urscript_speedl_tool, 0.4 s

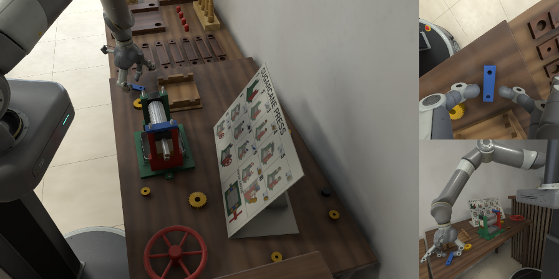R -296 824 1074, 1 100 2, 33 -2 94, 35, tips 0 -30 158, 30 125 157, 0 28 160, -30 119 162. Base. Camera 845, 0 73 69, 100 0 0

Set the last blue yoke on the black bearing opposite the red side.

speedl(in_tool([0.001, 0.000, 0.036, 0.00, 0.00, 0.00]), a=5)
rq_move(196)
set_thumb([0.000, 0.000, 0.000])
set_index([0.000, 0.000, 0.000])
set_middle([0.000, 0.000, 0.000])
set_ring([0.000, 0.000, 0.000])
set_base([0.000, 0.000, 0.000])
